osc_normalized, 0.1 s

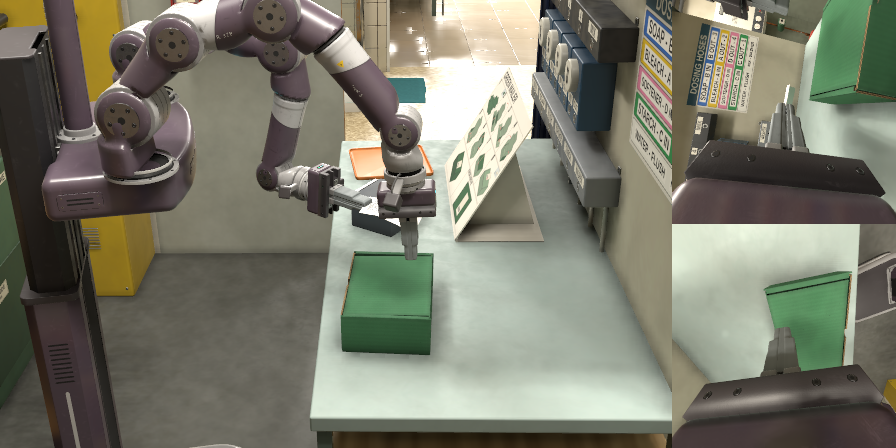R 507 -330 179, 7 -3 -100, -96 27 -7, 0. L 469 -81 158, 71 -70 -7, -7 3 -100, 0. Base. Camera 191 -1661 909, 12 89 -44, 99 -15 -3

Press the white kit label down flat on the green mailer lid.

[0.000, 0.000, 0.000, 0.000, 0.000, 0.000, 1.00, -0.026, -0.136, -0.016, 0.002, -0.007, 0.035, 1.00, 0.000, 0.000, 0.000]
